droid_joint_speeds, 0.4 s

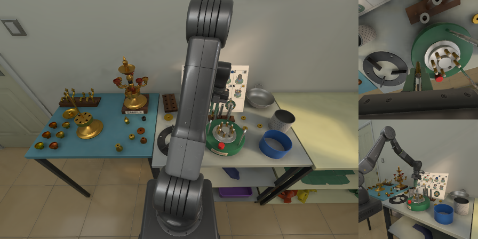R joints 14 48 80 1 63 2, 524 -182 955, -20 6 -98, -29 -96 0, 11. Torso joints 535. Base. Head 0 48. Camera -89 -1 1575, 67 0 -75, 0 -100 0

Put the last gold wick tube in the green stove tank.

[0.35, -0.11, 0.34, -0.21, -0.25, -0.77, 0.94, 0.000, 0.000, 0.000, 0.000, 0.00, 0.00]
